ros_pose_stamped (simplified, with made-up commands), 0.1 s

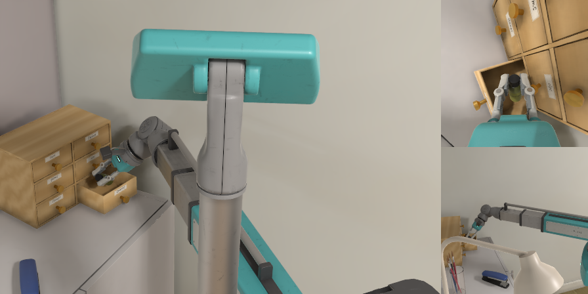R 826 82 886, 35 65 -68, 79 18 58, 17. Camera -711 498 1864, 78 -38 -49, -42 -91 3
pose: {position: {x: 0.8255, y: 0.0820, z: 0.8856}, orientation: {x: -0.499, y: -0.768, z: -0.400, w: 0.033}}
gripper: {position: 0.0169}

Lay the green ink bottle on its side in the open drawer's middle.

pose: {position: {x: 0.8292, y: 0.0849, z: 0.8688}, orientation: {x: -0.390, y: -0.853, z: -0.347, w: 0.007}}
gripper: {position: 0.0072}
